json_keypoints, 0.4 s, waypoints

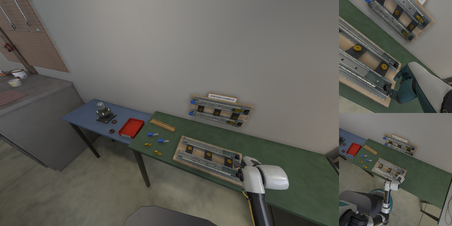R 411 -307 77, 0 0 -100, 98 -18 0, 14, tips 15 27 124, 15 68 125, 6 43 73, -10 40 65, -21 39 59. Base. Camera 74 13 698, 75 16 -64, 20 -98 0
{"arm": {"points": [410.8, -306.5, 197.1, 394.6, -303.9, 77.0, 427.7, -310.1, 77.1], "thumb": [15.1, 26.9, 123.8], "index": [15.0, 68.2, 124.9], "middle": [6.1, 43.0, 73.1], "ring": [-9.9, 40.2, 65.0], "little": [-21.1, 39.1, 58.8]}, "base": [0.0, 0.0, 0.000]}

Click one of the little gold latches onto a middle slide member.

{"arm": {"points": [411.6, -306.5, 209.6, 394.7, -303.7, 89.6, 428.9, -310.1, 89.7], "thumb": [15.3, 25.7, 124.3], "index": [15.5, 67.3, 124.8], "middle": [6.0, 44.0, 74.2], "ring": [-9.9, 40.3, 65.7], "little": [-21.2, 39.0, 59.6]}, "base": [0.1, -0.1, 0.000]}
